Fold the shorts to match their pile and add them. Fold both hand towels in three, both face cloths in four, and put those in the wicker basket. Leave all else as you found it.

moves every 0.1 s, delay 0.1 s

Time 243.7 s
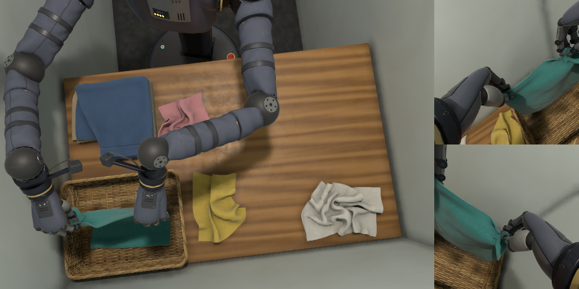C584 R405716221504597476518476405000t520549621i524561627m506555627r488548621l472551609e369709322 L454713226484596477506524597000t516460625i522446627m504453626r487453621l472451609e529704294

R485511517507501501500e493504505 L492512517507501499500
R483514517507501500500e492504505 L490512517507500499500
R481514515506502500500e492503505 L488510514506500499500
R479510512504502500500e493502505 L487507511504500498500
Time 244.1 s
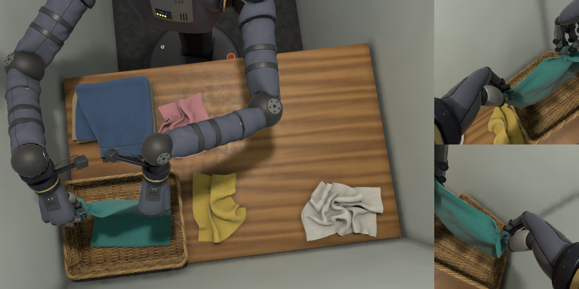C584 R407720227501599486519486403000t520548621i524561627m506555626r488548621l472551609e367710324 L455718233484598486506515599000t516460625i522446627m504453626r487453621l472451609e530705294

R478506509502501499500 L485502509
hold
L487498506501500499500
hold
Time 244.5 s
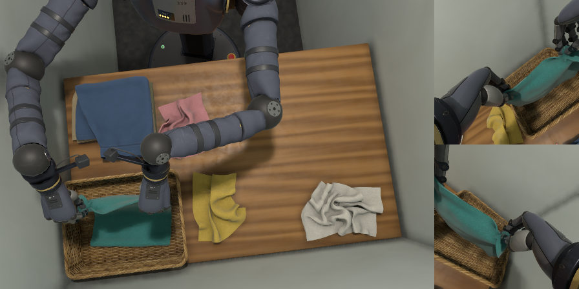C584 R406722229501599488519488402000t520548621i524561627m506555626r488548621l472551609e365711325 L454720234485598488507513599000t516460625i522446627m504453626r487453621l472451609e528706294

hold
hold
hold
R481501505
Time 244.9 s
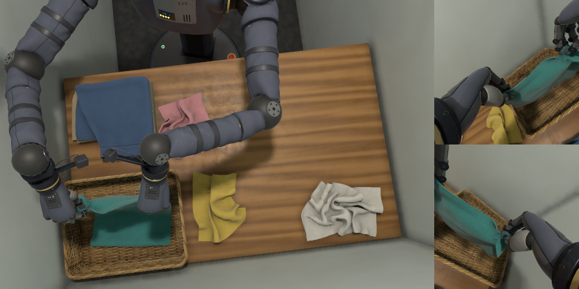C584 R406722229501599488519488402000t520548621i524561627m506555626r488548621l472551609e364711326 L454719234484598489507512599000t516460625i522446627m504453626r487453621l472451609e527706294

L490499505
hold
hold
hold
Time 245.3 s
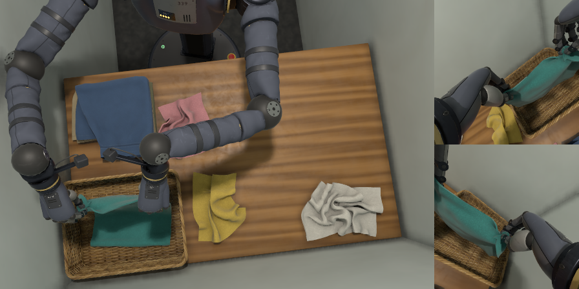C584 R406722229501599488519488402000t520549621i524561627m506555626r488548621l472551609e364711326 L454719234484598489507512599000t516460625i522446627m504453626r487453621l472451609e527706294

hold
Re507502495
Re511511494
R484504503e516515491
